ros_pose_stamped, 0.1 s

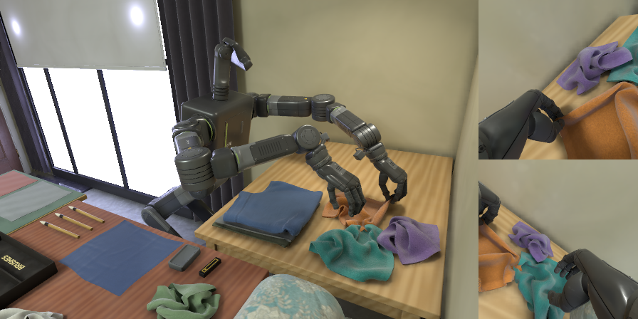R 621 -237 907, 7 0 -100, 100 -5 7, 35, tips 15 22 124, 21 72 125, 4 72 125, -13 73 122, -28 75 110. L 705 13 822, -2 1 -100, -99 16 2, 0, tips 17 -45 121, 19 -59 126, 4 -57 125, -13 -51 122, -27 -53 110. Base. Camera 812 -1046 1413, -50 77 -40, 85 52 -7
right_pose: {position: {x: 0.6210, y: -0.2365, z: 0.9075}, orientation: {x: 0.724, y: 0.689, z: 0.025, w: 0.027}}
right_gripper: {position: 0.0352}
right_thumb: {thumb_x: 0.0147, thumb_y: 0.0218, thumb_z: 0.1240}
right_index: {index_x: 0.0211, index_y: 0.0719, index_z: 0.1254}
right_middle: {middle_x: 0.0038, middle_y: 0.0721, middle_z: 0.1249}
right_ring: {ring_x: -0.0126, ring_y: 0.0726, ring_z: 0.1219}
right_little: {little_x: -0.0279, little_y: 0.0754, little_z: 0.1096}
left_pose: {position: {x: 0.7047, y: 0.0130, z: 0.8218}, orientation: {x: 0.650, y: -0.760, z: -0.010, w: 0.007}}
left_gripper: {position: 0.0000}
left_thumb: {thumb_x: 0.0166, thumb_y: -0.0452, thumb_z: 0.1213}
left_index: {index_x: 0.0195, index_y: -0.0589, index_z: 0.1259}
left_middle: {middle_x: 0.0045, middle_y: -0.0568, middle_z: 0.1248}
left_ring: {ring_x: -0.0128, ring_y: -0.0512, ring_z: 0.1219}
left_little: {little_x: -0.0271, little_y: -0.0531, little_z: 0.1097}
base: {forward: 0.0000, left: 0.0000, turn_left: 0.000}

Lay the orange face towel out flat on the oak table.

right_pose: {position: {x: 0.6216, y: -0.2366, z: 0.9070}, orientation: {x: 0.724, y: 0.689, z: 0.025, w: 0.026}}
right_gripper: {position: 0.0354}
right_thumb: {thumb_x: 0.0148, thumb_y: 0.0216, thumb_z: 0.1240}
right_index: {index_x: 0.0211, index_y: 0.0721, index_z: 0.1254}
right_little: {little_x: -0.0279, little_y: 0.0752, little_z: 0.1096}
left_pose: {position: {x: 0.7026, y: 0.0476, z: 0.8249}, orientation: {x: 0.669, y: -0.743, z: -0.002, w: 0.003}}
left_thumb: {thumb_x: 0.0204, thumb_y: -0.0769, thumb_z: 0.1018}
left_index: {index_x: 0.0200, index_y: -0.0333, index_z: 0.1144}
left_middle: {middle_x: 0.0045, middle_y: -0.0456, middle_z: 0.1194}
left_ring: {ring_x: -0.0128, ring_y: -0.0511, ring_z: 0.1219}
left_little: {little_x: -0.0271, little_y: -0.0529, little_z: 0.1097}
base: {forward: -0.0001, left: 0.0000, turn_left: 0.000}
